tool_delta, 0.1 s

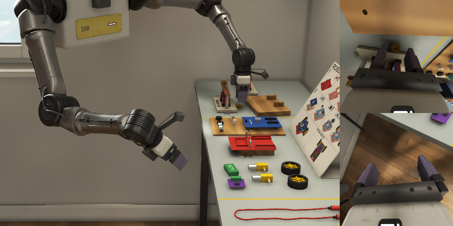R 4 652 1384, 51 74 44, 61 5 -79, 94. L 305 688 2054, 0 100 0, 1 0 -100, 45. Base. Camera 1557, 0 35 94, 100 0 0

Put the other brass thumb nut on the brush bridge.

R500500500 L501500513501500500500 B500500500
